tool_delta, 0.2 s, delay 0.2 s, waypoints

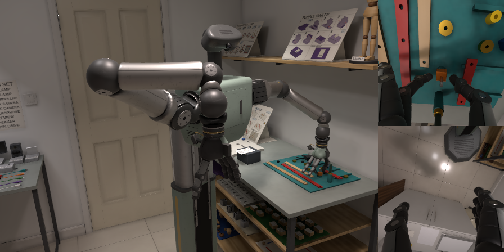R 53 395 785, -1 100 0, 75 1 66, 126, tips 0 -75 145, 23 74 147, 0 74 147, -23 74 147. L 708 754 1604, 0 100 0, 93 0 36, 33, tips 0 26 145, 23 -98 133, 0 -25 147, -23 -98 133. Base. Camera 800, -1 27 96, 100 5 0

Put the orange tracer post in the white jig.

R501500500499500500500 L501500505500500500499t500500500i500496495m500499500r500496495 B500500500
